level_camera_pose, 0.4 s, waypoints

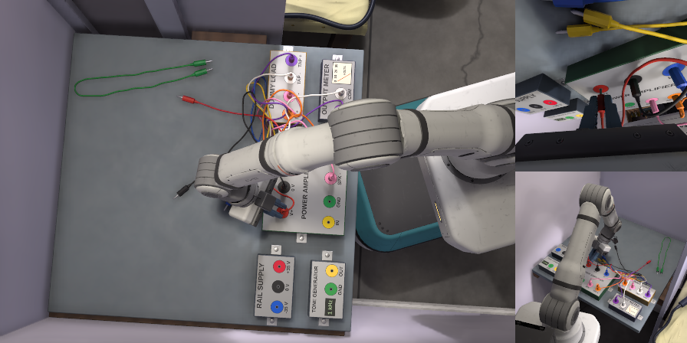R 37 1356 49, 56 79 -26, 41 1 91, 11. Base. Camera 1427, -1 100 10, 100 1 0
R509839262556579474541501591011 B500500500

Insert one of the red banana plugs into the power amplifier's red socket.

R509842262556579474541501591000 B501500500
